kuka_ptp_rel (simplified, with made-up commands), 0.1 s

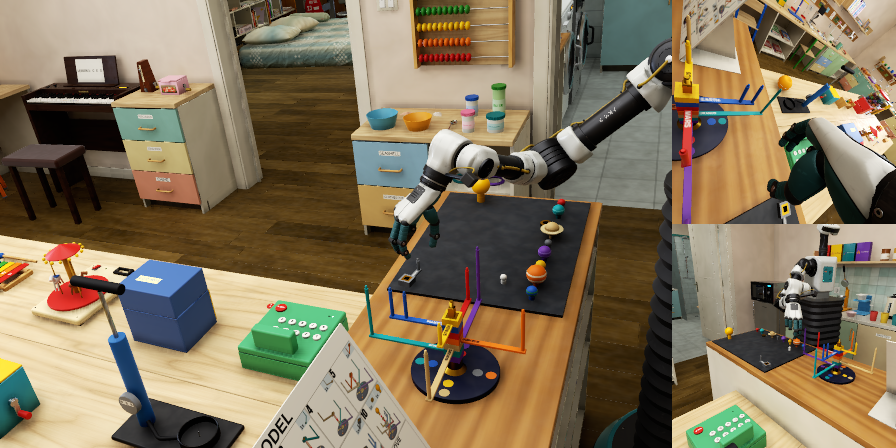R joints 26 40 90 26 -83 21, 520 -501 192, -3 1 -100, 92 -39 -3, 51, tips 15 14 124, 23 80 125, 6 80 125, -10 40 66, -21 39 59. Torso joints 442. Base. Camera 1418 273 894, -58 -67 -46, -70 70 -13

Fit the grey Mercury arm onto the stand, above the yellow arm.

PTP_REL {A1 -2.97, A2 4.32, A3 -2.31, A4 8.05, A5 4.73, A6 -7.08}
GRIP(51.2)
